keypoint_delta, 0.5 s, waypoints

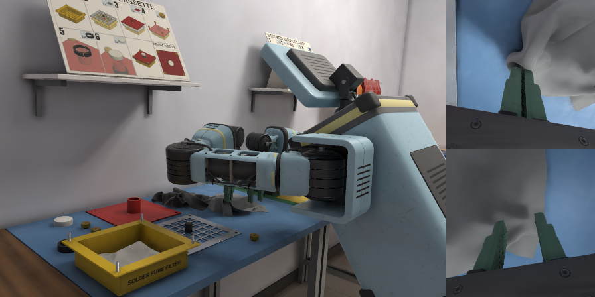R 133 377 1301, 0 100 1, 83 -1 55, 34. L 32 347 1199, 0 100 0, 67 0 75, 2. Base. Camera 410, 1 15 99, 100 -4 0

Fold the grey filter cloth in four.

R509498485500501511501501491 L500500500497500497503500503 B500500500
